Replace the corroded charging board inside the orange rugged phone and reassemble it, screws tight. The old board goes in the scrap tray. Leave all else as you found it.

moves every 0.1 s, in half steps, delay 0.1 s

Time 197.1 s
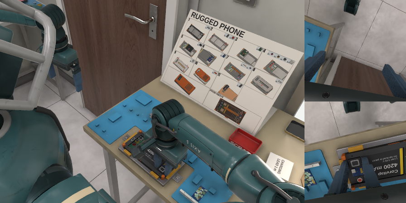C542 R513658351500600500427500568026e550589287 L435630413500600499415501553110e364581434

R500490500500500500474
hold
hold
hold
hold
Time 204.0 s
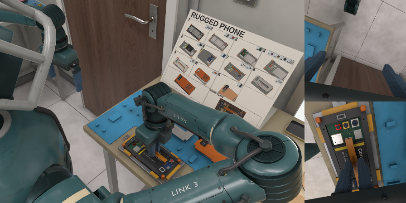C542 R507656364500600500568501573011e546579303 L435630413500600498415501553110e364581434

R500510500
hold
hold
R500500500500500500510
R500500500502500499507
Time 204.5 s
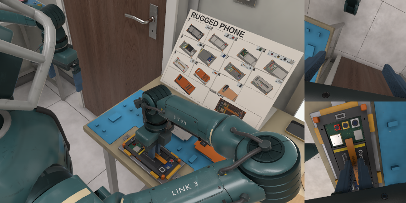C542 R507658364499600499568501573011e546580304 L435630413500600499415501553110e364581434

hold
hold
hold
R500494500
R500488500500500500482
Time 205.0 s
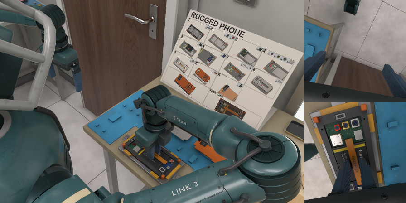C542 R507658364500600500568500573018e546580304 L435630413500600498415501553110e364581434

R500490500
hold
hold
hold
R500508500
R500516500
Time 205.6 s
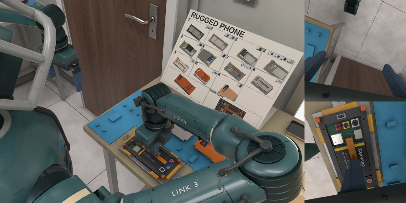C542 R507656364500600500568500573000e546580303 L435630413500600498415501553110e364581434

R500518500
R500520500
R500520500498500501500
hold
hold
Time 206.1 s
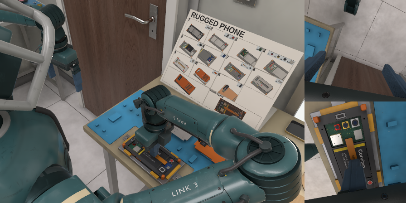C542 R507658364500600500568500573000e546580304 L435630412500600499415501553110e364581434

R500496500
R502478506
R515476531
R527486557500500500540e489496533
R537498577500500500540e487502549
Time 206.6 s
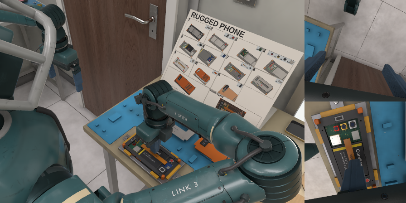C542 R508655366500600500568500573000e545580304 L435630413500600499415501553110e364581434

R540500585500500500540
R541500587500500500540
R540500582502500499540
R537500574502500499540
R531500566502500499540
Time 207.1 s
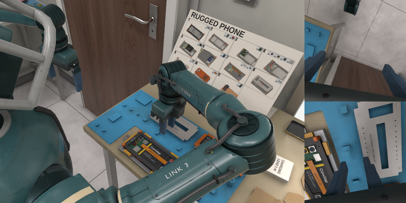C542 R518655387500600499568501573035e542583318 L435630413500600499415501553110e364581434

R524506549502500499540
R516512533502502499537
R509510516
hold
hold
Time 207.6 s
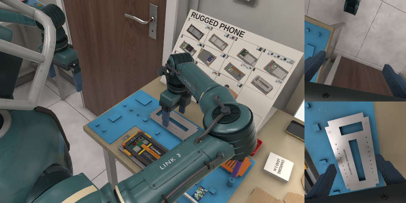C542 R524656399500600499569501572076e538586327 L435630413500600499415501553110e364581434

hold
R500516500
R500528500
R500526500
R500514500
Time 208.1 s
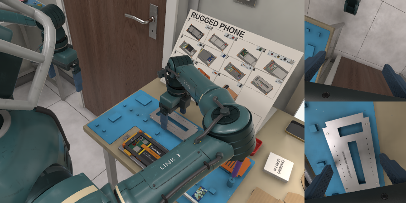C542 R524659399500600500569500572090e538588327 L435630413500600498415501553110e364581434

R500506500
hold
hold
R500500500500500500495
hold
hold
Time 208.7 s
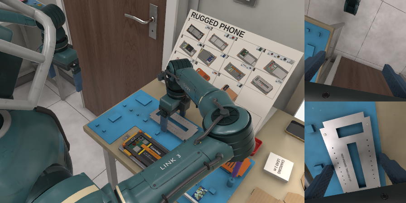C542 R524661399500600500569500572090e539589327 L435630413500600498415501553110e364581434

R500500500500500500495
hold
R500500500500500500495
hold
R500500500500500500495
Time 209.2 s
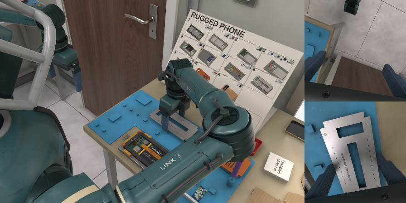C542 R524661399500600500569500572079e539589327 L435630413500600498415501553110e364581434

R500492500
R500474500
R493462490
R482462469e506468474
R472474448e512468462
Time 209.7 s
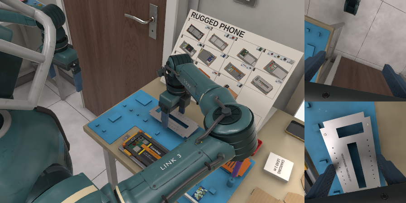C542 R523656398500600500569500572079e539587326 L435630413500600498415501553110e364581434

R466486436498498501500e516476454
R459496426e518482450
R453498415e517482445
R450498411e516482444
R452500414e512486449
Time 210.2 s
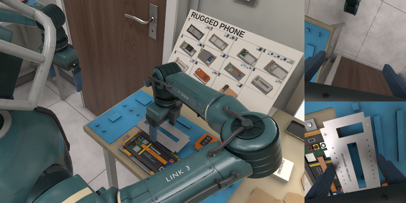C542 R513653379500600500568500573079e542580314 L435630413500600498415501553110e364581434

R461506430e510492460
R473514450e507498475
R484516472
R493510488
hold
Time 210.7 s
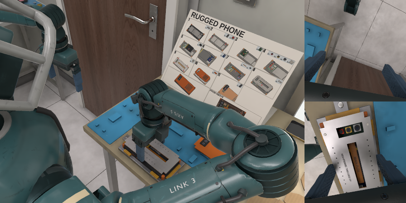C542 R505655365500600499568501573079e545578305 L435630413500600498415501553110e364581434

hold
hold
R500504500
R500508500
R500510500
R500508500
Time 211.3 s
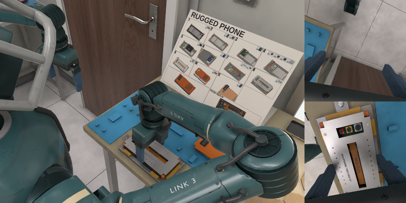C542 R505656365500600499568501573079e545579305 L435630413500600498415501553110e364581434

R500508500
R500508500
R500506500
hold
hold
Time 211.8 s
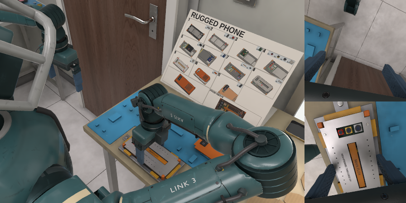C542 R505658365500600499568501573079e545580306 L435630413500600499415501553110e364581434

R500500500500500500510
hold
hold
hold
R500492500
R500474500
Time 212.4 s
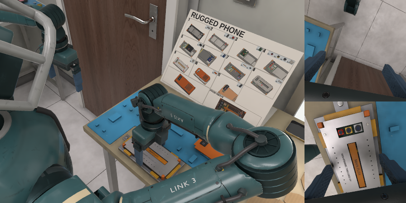C542 R505658365500600499568501573089e545580306 L435630413500600498415501553110e364581434

R512458496
R536452488
R557458480500500500460
R569468476500500500460
R576478475500500500460e510506439
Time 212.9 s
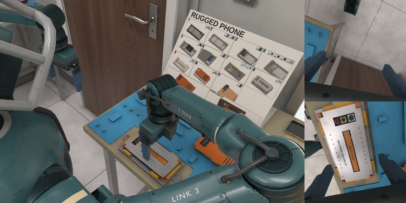C542 R511648362500600500568500573083e546578298 L435630413500600498415501553110e364581434

R582490473500500500462e508510440
R588496471
R591500468
R590500467
R591500468
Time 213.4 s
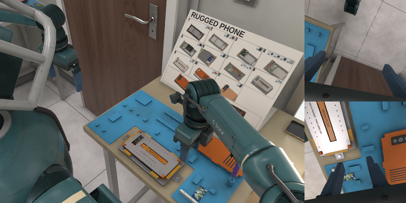C542 R531645356499600500568500573042e548582281 L435630413500600498415501553110e364581434

R586500472
R573500474e498508474
R551500482
R524500492
hold
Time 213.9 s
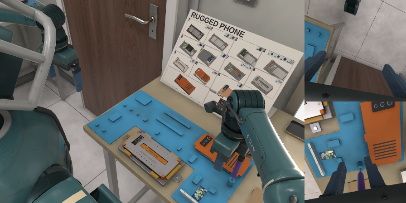C542 R553645347499600500568501573036e548585273 L435630413500600498415501553110e364581434

R500500500
hold
R508500494
R521500482499500498500
R528500474
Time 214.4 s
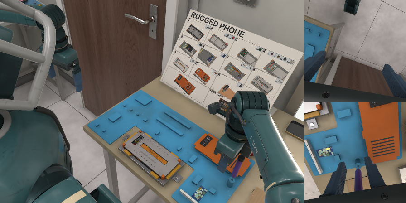C542 R554646347500600500568500573036e548586272 L435630413500600498415501553110e364581434

R528500474
R520500483
R510500493
hold
hold
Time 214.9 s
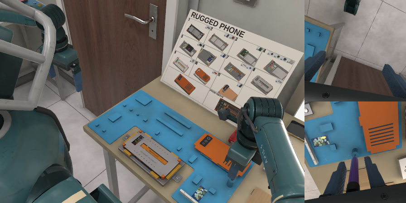C542 R560646342500600499568500573036e548588268 L435630413500600498415501553110e364581434

R500500500499500498464
hold
hold
hold
hold
hold
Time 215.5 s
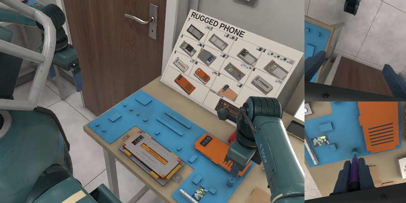C542 R560646342501600499568500573014e548587268 L435630413500600498415501553110e364581434

R500492500
R500476500
R500462500
R500460500
R485470506500494500500
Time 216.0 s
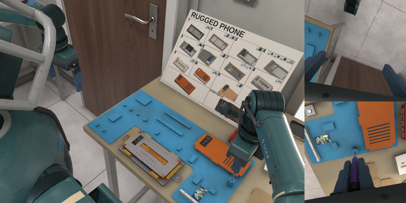C542 R560640342501600499568500573014e547586268 L435630413500600498415501553110e364581434

R458484521501482502500e498482514
R438496530498470501500
R429500535498464501500
R426502534501464502500
R424500535501464502500
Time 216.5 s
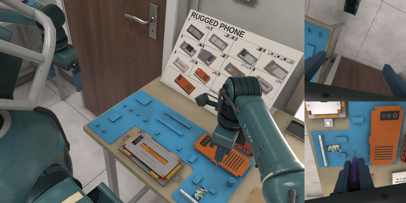C542 R547637348501600499550501586014e547582273 L435630413500600498415501553110e364581434

R424500535501464502500
R424500535501464502500e497480547
R426500534501464502500
R430500534500466500500
R447500526500450500500
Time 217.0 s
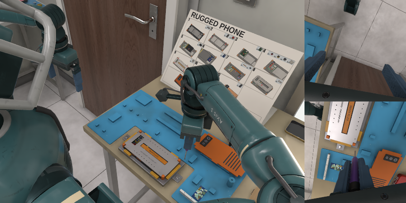C542 R527637358500600500520500598014e547578284 L435630413500600499415501553110e364581434

R475500513500420500500
R494500502500398503500e504512505
R502500499498390501500
R502500499500388500500
R502502499500388500500e506516498
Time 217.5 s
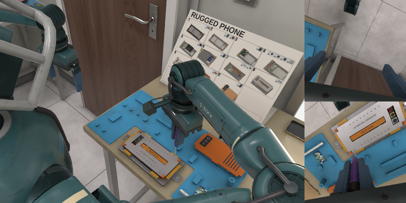C542 R522637360500600499443500582014e548580290 L435630413500600498415501553110e364581434

R502502499500388500500
R501500502500388500500
R500502500500412500500e502510503
R500502500500458500500
R498500501500488500500
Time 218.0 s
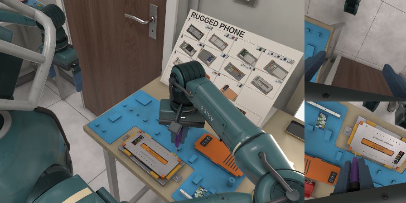C542 R522638360500600500400500507014e549584290 L435630413500600498415501553110e364581434

hold
R500500500
R499504498500500500500
R499510498
R498512501500498500500
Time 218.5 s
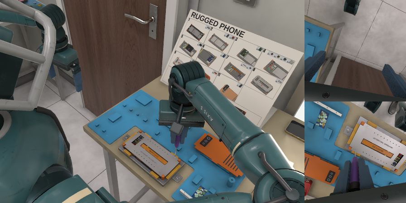C542 R522638360500600500400500505014e549584290 L435630413500600498415501553110e364581434

R500510500
R500508500
hold
hold
R500506500500546500500
R500506500500594500500e497490500
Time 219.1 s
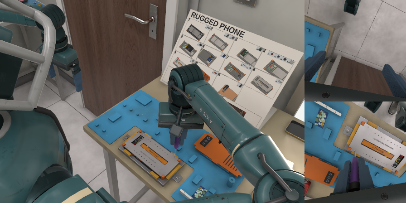C542 R522639360500600500400500504014e549585290 L435630413500600499415501553110e364581434

R502506499500612500500
R502506499500614500500
R502506499498616501500e494484499
R500506500498616501500
R499506498500614500500
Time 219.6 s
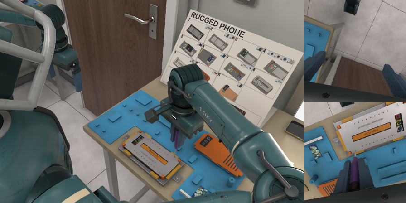C542 R522639360500600500444500583014e548581290 L435631413500600498415501553110e364581434

R499506498500616500500e494484499
R499506498501616502500
R500506500500616503500
R500506500498616501500e493482500
R500506500500616500500
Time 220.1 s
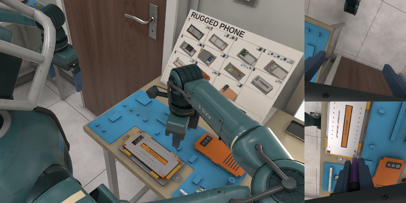C542 R522639360500600500543500590014e547578290 L435630413500600499415501553110e364581434

R499506498500614500500
R499506498500614500500e492480499
R500506500500614500500
R500506500498618501500
R499506498500616503500e490480500
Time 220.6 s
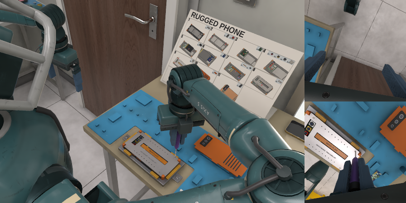C542 R522640360500600500600500508014e544572290 L435630413500600499415501553110e364581434

R499506498501614502500
R499506498500616500500
R499506498498616501500e485476503
R499506498500616503500
R497506500501616502500e491486501
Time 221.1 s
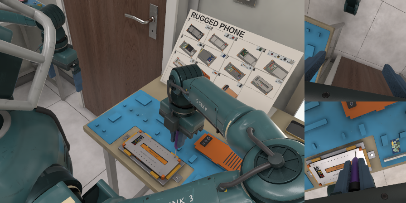C542 R522640360500600500558500418014e541566290 L435630413500600498415501553110e364581434

R497506500500616500500e497494502
R498506501498616501500e502502503
R500506500500616503500
R500504500501604502500
R500494500501554502500
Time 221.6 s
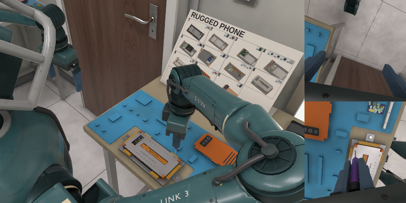C542 R522640360500600499458499409014e540564290 L435630413500600499415501553110e364581434

R498484501500494500500
R500484500500440500500
R500494500500406500500
R500500500500392500500
R500500500500390500500
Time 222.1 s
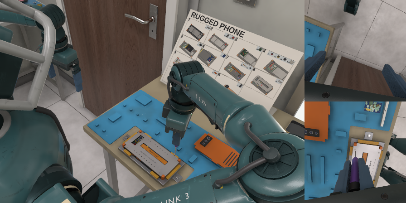C542 R522637360499600499472499404014e540565289 L435630413500600498415501553110e364581434

R500500500500388500500
R501500502500388500500
R500500500500390500500e510518500
R500500500500388500500
R500500500500390500500
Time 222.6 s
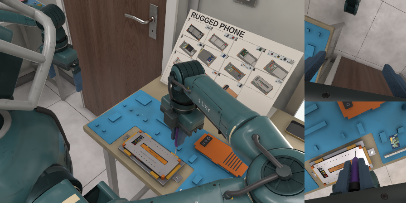C542 R522637360500600499567500426014e544572290 L435630413500600499415501553110e364581434

R500502500500390500500e507518500
R500500500500388500500
R500498500500388500500
R500500500500390500500e507516500
R500502500500390500500
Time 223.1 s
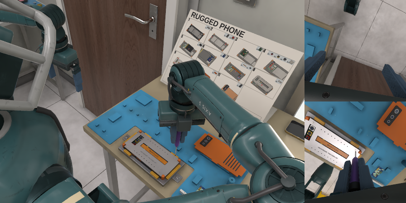C542 R522637360500600499600500508014e546577290 L435630413500600498415501553110e364581434

R500500500500388500500
R500500500500388500500e506514501
R501502502500388500500
R500502500500390500500
R500502500498390501500e504514502
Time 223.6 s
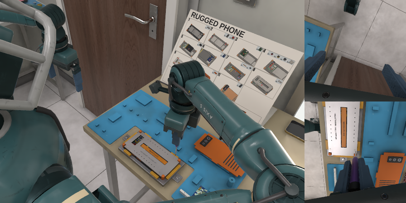C542 R522637360500600500536500593014e548581290 L435630413500600499415501553110e364581434

R500502500500396500500
R500500500499432498500
R500500500
R498500501500496500500
hold
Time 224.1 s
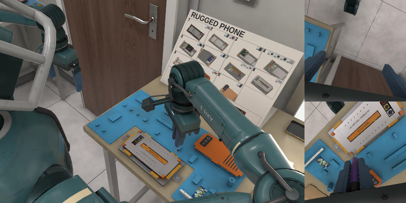C542 R522638360500600499468501595014e549584290 L435630413500600498415501553110e364581434

R500502500
R500508500
R499512498
R499512498
R500510500500506500500
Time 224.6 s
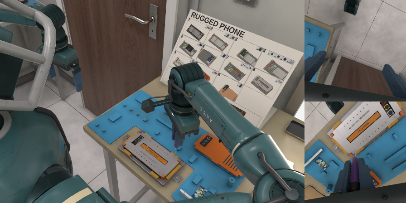C542 R522639360500600500468500595014e549585290 L435630413500600498415501553110e364581434

R500506500500542500500
R500506500500582500500e497488500
R502506499500602500500
R502506499500606500500
R502506499498606501500e494486499
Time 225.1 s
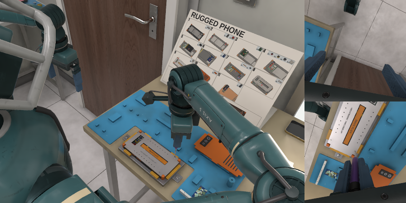C542 R522640360500600500515500599014e549583290 L435630413500600499415501553110e364581434

R500506500498608501500
R500506500500608500500
R500506500500606500500
R499506498500606500500e494484499
R499506498500608500500
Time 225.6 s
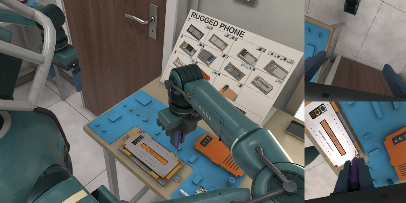C542 R522640360500600500590500544014e547580290 L435630413500600499415501553110e364581434

R499506498501608502500
R500506500500608503500e494484499
R500506500500608503500
R497506500500606500500
R497506500500606500500e491482501
